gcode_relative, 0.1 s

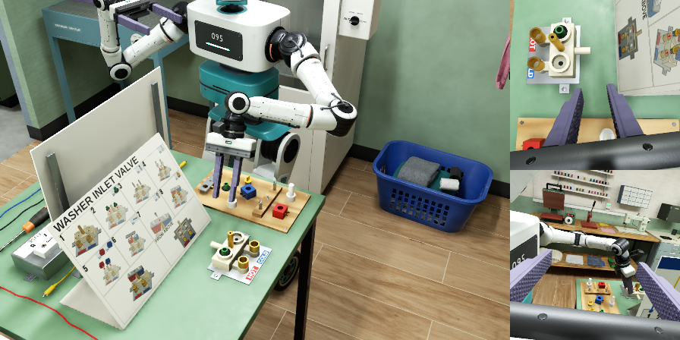R 306 -82 429, -3 99 -12, 100 3 3, 128. L 523 335 101, 42 14 -90, 32 -95 0, 36. Base. Camera 1347 1070 992, -64 -49 -59, -61 79 0

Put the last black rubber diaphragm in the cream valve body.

T2 G91 G1 X-17.4 Y-14.3 Z-1.9 A0.0 B-0.1 C1.5 S36.3
